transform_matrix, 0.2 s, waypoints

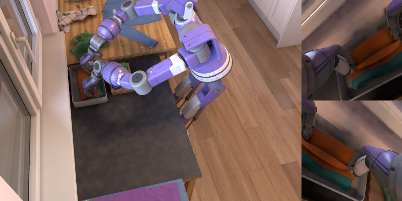R 592 -197 26, -12 0 -99, 99 -1 -12, 0, tips 14 41 122, 21 54 125, 4 54 125, -13 57 123. L 594 -19 30, -12 0 -99, -99 2 12, 0, tips 15 -39 124, 21 -54 125, 4 -54 125, -13 -57 122. Base. Camera 513 1193 1392, -14 -61 -78, -97 22 -1
right matrix: 0.015 0.992 -0.123 0.592 1.000 -0.014 0.005 -0.197 0.003 -0.123 -0.992 0.026; gripper: 0.000; thumb: 0.014 0.041 0.122; index: 0.021 0.054 0.125; middle: 0.004 0.054 0.125; ring: -0.013 0.057 0.123
left matrix: -0.016 -0.993 -0.119 0.594 -1.000 0.016 0.003 -0.019 -0.001 0.119 -0.993 0.030; gripper: 0.000; thumb: 0.015 -0.039 0.124; index: 0.021 -0.054 0.125; middle: 0.004 -0.054 0.125; ring: -0.013 -0.057 0.122
base: 0.000 0.000 0.000

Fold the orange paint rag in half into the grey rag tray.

right matrix: 0.015 0.992 -0.127 0.591 1.000 -0.014 0.006 -0.197 0.004 -0.127 -0.992 0.027; gripper: 0.036; thumb: 0.015 0.020 0.124; index: 0.020 0.074 0.124; middle: 0.004 0.074 0.125; ring: -0.012 0.070 0.122
left matrix: -0.016 -0.993 -0.113 0.592 -1.000 0.016 -0.002 -0.019 0.004 0.113 -0.994 0.032; gripper: 0.035; thumb: 0.015 -0.020 0.124; index: 0.020 -0.074 0.124; middle: 0.004 -0.072 0.125; ring: -0.013 -0.070 0.122
base: -0.001 0.001 0.000
